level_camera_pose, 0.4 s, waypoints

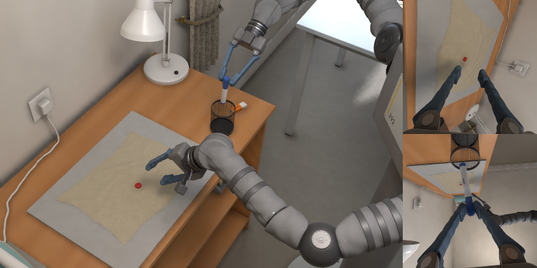R 104 1056 1175, -49 53 -69, 85 11 -52, 19. L -94 1160 892, -61 73 30, -66 -68 32, 45. Camera 1285, 2 74 67, 100 -2 0
R526764544451553431585511448019 L477790473439573530434432532045

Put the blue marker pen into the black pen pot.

R525774544451553431582501443009 L476790473
